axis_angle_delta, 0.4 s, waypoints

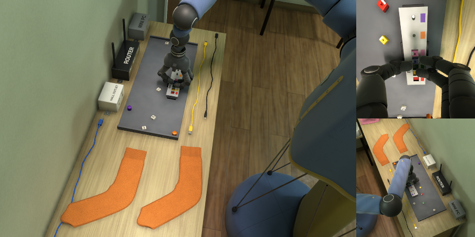R 707 -34 30, 0 -1 -100, -98 -19 0, 9, tips 0 -18 158, 15 17 160, -15 11 157. Camera 314 925 1098, 22 -58 -79, -89 -44 8

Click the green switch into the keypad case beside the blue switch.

position: 0.3 -0.6 1.3; rotation: 0.20 -0.80 -0.57 5.4; gripper: 1.7; thumb: 0.0 -0.3 0.1; index: 0.0 0.2 0.0; middle: 0.0 0.7 0.2
